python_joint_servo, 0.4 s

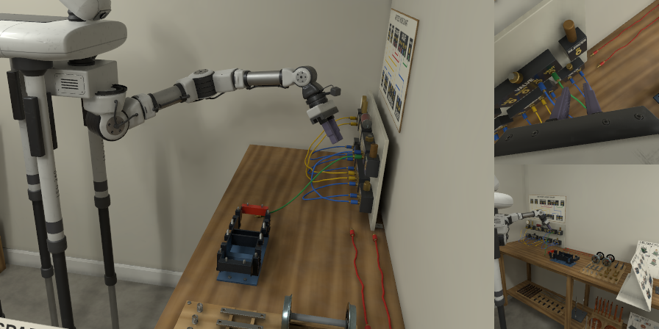R joints -52 103 86 66 74 64 10, 954 133 254, 53 -24 -81, -43 -90 -1, 25. Torso joints 685. Base. Camera 892 -1310 717, -14 92 -37, 98 17 4
arm.servo_j([-0.901, 1.806, 1.498, 1.157, 1.285, 1.111, 0.178])
arm.gripper.move(0.025)
torso.move(0.685)
base.move(0.000, 0.000, 0.000)

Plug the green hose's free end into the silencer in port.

arm.servo_j([-0.954, 1.718, 1.394, 1.209, 1.150, 1.269, 0.605])
